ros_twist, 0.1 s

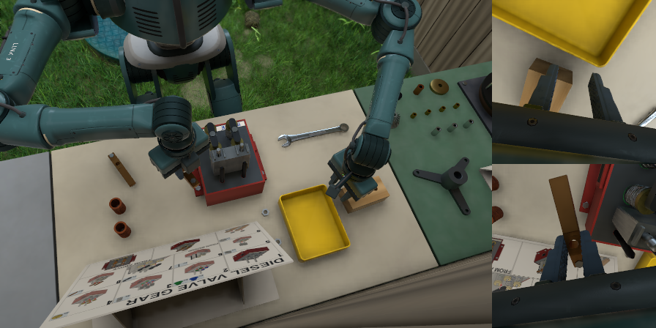R 420 -62 169, -1 -1 -100, -42 91 -1, 18. L 520 302 60, 0 -1 -100, -97 -25 0, 39. Base. Camera 754 -57 881, -40 17 -90, 28 96 5

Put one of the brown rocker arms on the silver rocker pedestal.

right_twist: {linear: {x: -0.046, y: 0.177, z: 0.124}, angular: {x: -0.01, y: 0.00, z: -0.93}}
right_gripper: {position: 0.007}
left_twist: {linear: {x: 0.000, y: 0.000, z: 0.000}, angular: {x: 0.00, y: 0.00, z: 0.00}}
left_gripper: {position: 0.039}
cmd_vel: {linear: {x: 0.000, y: 0.000}, angular: {z: 0.00}}
